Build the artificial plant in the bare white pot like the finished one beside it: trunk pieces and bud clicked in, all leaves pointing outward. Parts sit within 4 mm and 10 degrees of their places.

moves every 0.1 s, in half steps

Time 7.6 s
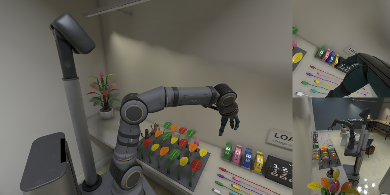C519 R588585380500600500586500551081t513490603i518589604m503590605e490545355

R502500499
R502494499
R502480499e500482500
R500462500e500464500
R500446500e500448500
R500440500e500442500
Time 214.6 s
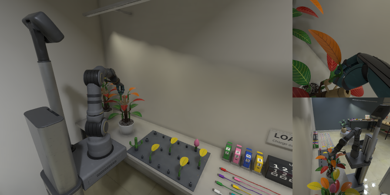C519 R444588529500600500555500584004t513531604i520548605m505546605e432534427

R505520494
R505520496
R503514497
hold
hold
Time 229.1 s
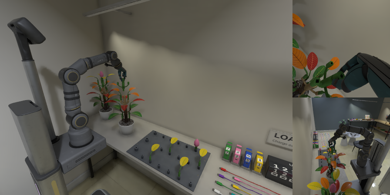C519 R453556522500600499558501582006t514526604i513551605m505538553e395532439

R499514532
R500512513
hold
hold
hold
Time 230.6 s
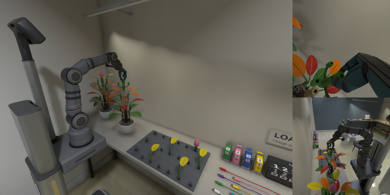C519 R453558525500600500560500580006t514526604i513551605m505538553e396533441

R508536479
R508536477499496498500
R506528484
R503522495
R502522499500500500500
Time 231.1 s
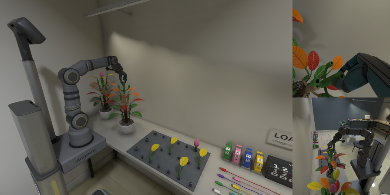C519 R454564522501600500558500581006t514526604i513551605m505538553e394532438

R502524501
R502522499
hold
hold
hold
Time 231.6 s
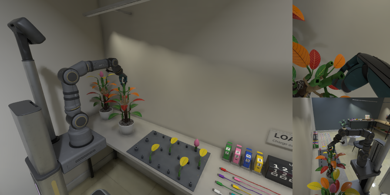C519 R454568522500600500559500581006t514526604i513551605m505538553e393532438

hold
R500508500t501519493i504479491
R498514501500498500500t502530486i506469483m500500501
R498518501t504536481i508465478
R498516501i508465477m500499500
R499512498t504536480m500500499
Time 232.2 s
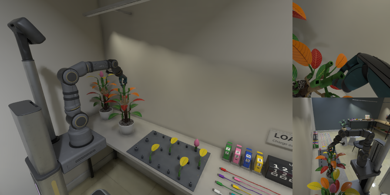C519 R453570522500600500558500582005t513526604i513550605m505538553e393532437

hold
hold
hold
R501500502500508500500
R501500502500514500500
R501500502500514500500
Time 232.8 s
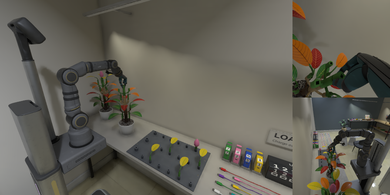C519 R453571522501600500560499580005t512527604i513550605m505538552e393532437

hold
hold
hold
hold
R502500499501506502500
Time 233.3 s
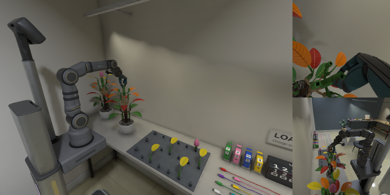C519 R453571522501600500563499577005t511527604i513550605m505538552e392532437

R502500499501510502500
R502500499500510500500t507536480
R502500499500508500500
hold
hold
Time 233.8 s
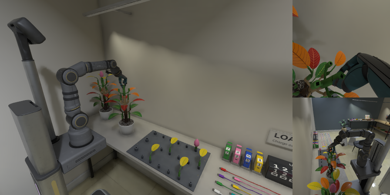C519 R453571522500600500567499574005t512527604i513550605m505538552e392532437

hold
hold
R502504499500496500500
R502508499
R502516499500496500500
R500522500
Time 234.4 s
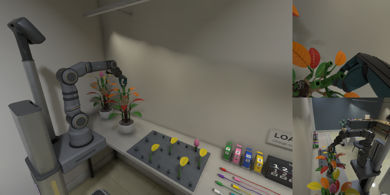C519 R453571522501600501566499575005t512527604i513550605m505538552e392532437

R501530502498498501500
R501536502
R502538501
R502538501
R502538501
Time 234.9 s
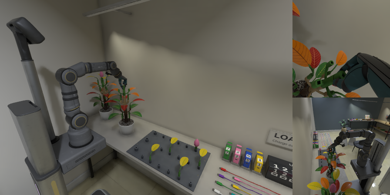C519 R453573522502600501566498575003t512528604i513549605m505538552e392532437

R502532501
R502520501
R502508501
R502500501
R502494501
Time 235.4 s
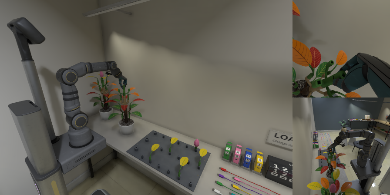C519 R453573522501600500566499575004t512527604i513550605m505538552e392532437

R502494501
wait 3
R500496500t506537480i508464477
hold
hold
R502496499
hold
hold
Rt503520492i504479491
Rt500500499i500499500
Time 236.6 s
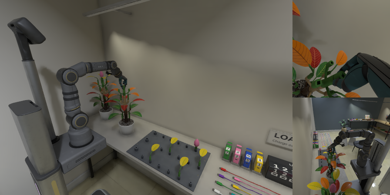C519 R453572522500600500566500575005t512527604i513551605m505538552e392532437

Rt500499500i500501500
Rt500499500i500501500
Rt500499500i500502500
Rt500499500i500502500
Rt501492500i500508499m500499504
